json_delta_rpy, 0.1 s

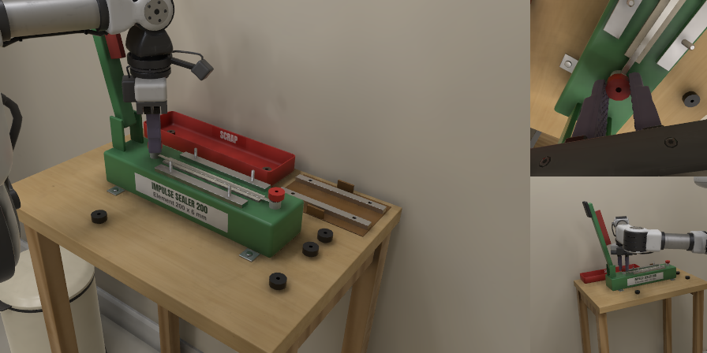R 728 174 91, 0 0 -100, -81 -59 0, 22. Base. Camera 76 -327 487, 79 36 -49, 43 -90 5

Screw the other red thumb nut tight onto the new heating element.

{"arm": {"rotation": {"roll": 0.0, "pitch": 0.0, "yaw": -11.0}, "grip": 0.00}}
